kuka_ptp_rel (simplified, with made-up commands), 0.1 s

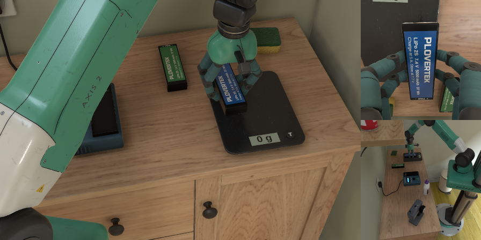R joints 25 52 84 0 44 -138, 570 -239 77, -1 1 -100, -38 92 1, 40, tips 18 -27 146, 18 28 146, -18 28 146, -18 -28 146. Torso joints 821. Camera -159 -265 805, 65 11 -75, 16 -99 -1

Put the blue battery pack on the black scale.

PTP_REL {A1 1.07, A2 1.71, A3 -2.90, A4 0.06, A5 1.25, A6 -0.63}
GRIP(24.5)
